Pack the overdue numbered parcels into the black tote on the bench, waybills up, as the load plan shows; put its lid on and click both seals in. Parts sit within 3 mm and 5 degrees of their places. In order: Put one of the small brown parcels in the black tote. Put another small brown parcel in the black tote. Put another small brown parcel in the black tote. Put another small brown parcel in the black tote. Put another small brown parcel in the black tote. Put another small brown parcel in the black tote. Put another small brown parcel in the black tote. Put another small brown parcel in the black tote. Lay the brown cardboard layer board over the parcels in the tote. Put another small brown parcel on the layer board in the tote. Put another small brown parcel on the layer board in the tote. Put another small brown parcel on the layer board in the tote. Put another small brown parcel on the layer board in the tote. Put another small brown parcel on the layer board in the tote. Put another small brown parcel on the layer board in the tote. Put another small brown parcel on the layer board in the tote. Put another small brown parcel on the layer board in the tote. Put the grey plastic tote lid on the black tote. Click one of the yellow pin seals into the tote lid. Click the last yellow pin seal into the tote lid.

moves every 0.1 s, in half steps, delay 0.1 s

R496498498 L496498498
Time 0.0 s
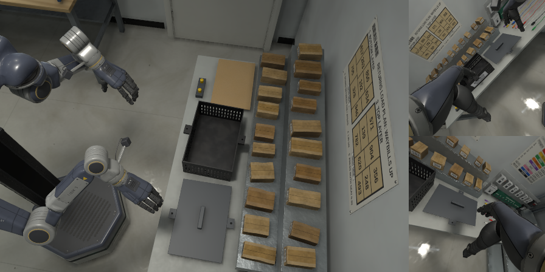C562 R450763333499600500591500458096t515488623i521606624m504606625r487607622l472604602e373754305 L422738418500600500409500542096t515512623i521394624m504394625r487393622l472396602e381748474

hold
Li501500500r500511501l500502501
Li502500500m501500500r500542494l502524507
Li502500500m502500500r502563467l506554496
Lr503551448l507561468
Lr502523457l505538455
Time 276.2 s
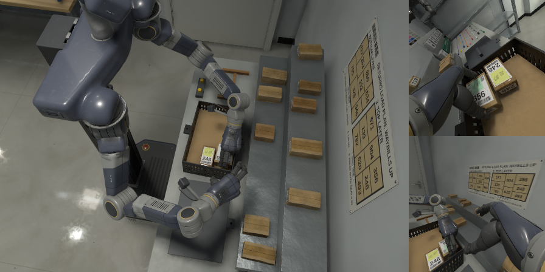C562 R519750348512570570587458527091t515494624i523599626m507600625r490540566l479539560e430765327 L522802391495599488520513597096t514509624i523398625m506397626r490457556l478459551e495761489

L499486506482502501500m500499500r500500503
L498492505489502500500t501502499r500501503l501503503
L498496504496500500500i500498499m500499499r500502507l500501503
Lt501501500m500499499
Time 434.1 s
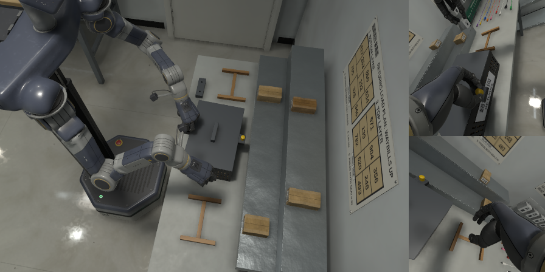C562 R498771353501600503597500474033t514523625i524571625m506570625r490540566l479539560e413769353 L482794418501600499450501587009t514466624i524443624m506442625r490457556l478458551e439766509

L499524502t503472488
L499528502t504471487i498511495
L500500500500500500500
L500500500501500503500
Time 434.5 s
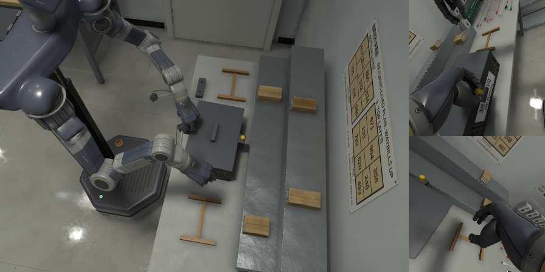C562 R498771353501600503597500474033t514523625i524571625m506570625r490540566l479539560e413769353 L482795418502600499450502587008t514466624i523443624m506441624r490457556l478458551e438766509

hold
hold
hold
hold
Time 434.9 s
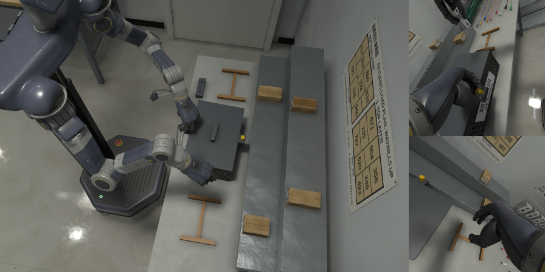C562 R498771353501600503597500474033t514523625i524571625m506570625r490540566l479539560e413770353 L482794418501600499450501587008t515466624i523443624m506442624r490457556l478458551e439766509

L498500499502500501500
L497496501
L498494499
L498492499t503474489i498510496m500513494
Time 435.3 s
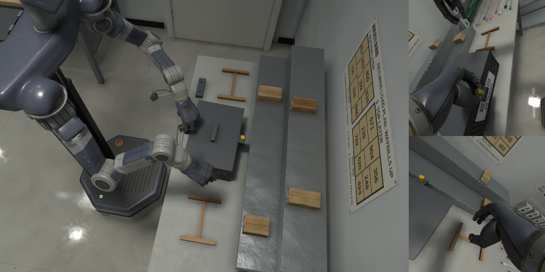C562 R499771353501600503597500474033t514523625i524571625m506570625r490540566l479539560e413770353 L482794418500600500450500587008t515466624i524443624m506442625r490457556l478458551e439766509

L498490499t503473488i498511496
Lt504471487i498512495m499514493
L498492499500500500500
Li497512495
L497498501
hold
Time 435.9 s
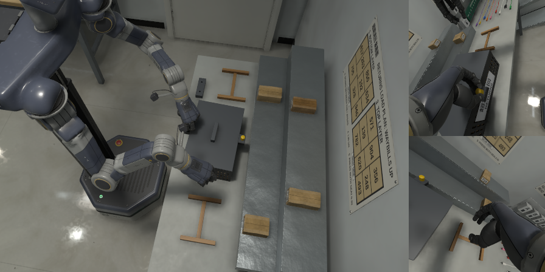C562 R498771353501600503597500474033t514523625i524571625m506570625r490540566l479539560e413770353 L482794418500600500450500587008t515466624i524443624m505442625r490457556l478458551e440766509

hold
hold
L497498501500500500500
hold
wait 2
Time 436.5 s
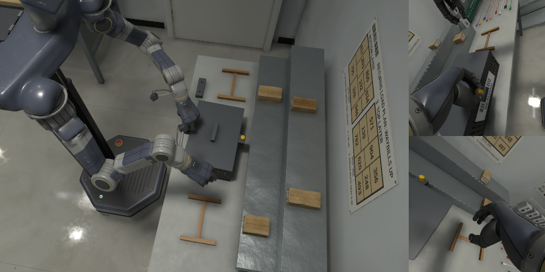C562 R498771353501600503597500474033t514523625i524571625m506570625r490540566l479539560e413770353 L482794418500600500450500587009t514466624i524443624m505442625r490457556l478458551e439766509

hold
hold
Lt503472488
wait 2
Lt501484494i499507497m500508496
Lt500498500i500501500m500501500
Lt500501500i500499500m500499500
Lt500502500i500497500m500497500
Lt500503500i500496500m500497500
Lt500507500i500492500m500493500r500501502l500501501
Lt501508500i500491501m500491500r500502503l500501502
Lm501493500r501503505l501502505
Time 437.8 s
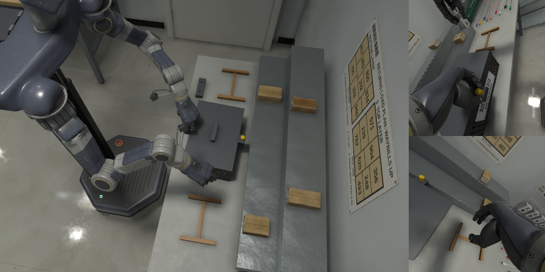C562 R498771353501600503597500474033t514523625i524571625m506570625r490540566l479539560e413770353 L482794418500600500450500587018t514471624i524438625m505437625r490457557l478458551e439766509

Li500496500r500501506l501501503
Li500498500l501502505
L499494502r500500504l500501504
L500478500
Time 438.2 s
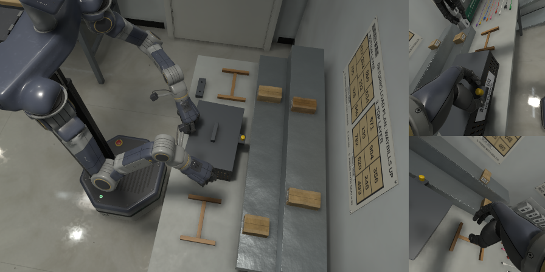C562 R498771353501600503597500474033t514523625i524571625m506570625r490540566l479539560e413770353 L482794418500600500450500587031t515476624i524430625m506430625r490459563l478460556e439766509

L499460506r500500502
L504442521l501500501
L508434536
L512438551
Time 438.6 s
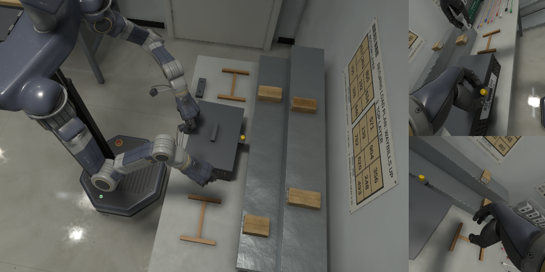C562 R498771353501600503597500474033t514523625i524571625m506570625r490540566l479539560e413770353 L482786420500600500450500587032t515477624i524430625m506430625r490460566l478461559e442764510

L515444564
L516448571e502476540
L516452571e499474541
L517454569
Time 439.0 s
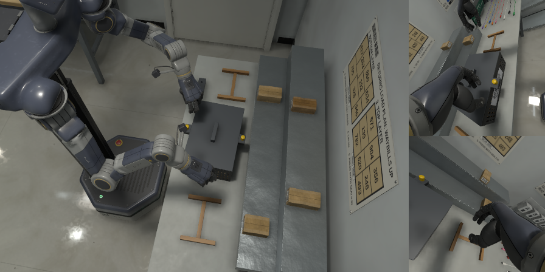C562 R498771353501600503597500474033t514523625i524571625m506570625r490540566l479539560e413770353 L486773433500600500450500587032t515477624i524430625m506430625r490459566l479461559e443759517

L513464554
L506478531
L501490512
hold
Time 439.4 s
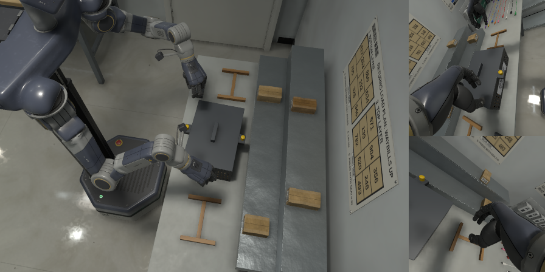C562 R498771353501600503597500474033t514523625i524571625m506570625r490540566l479539560e413769353 L489766445500600500450500587032t515477624i524430625m506430625r490459566l479461559e442756523

hold
hold
hold
hold
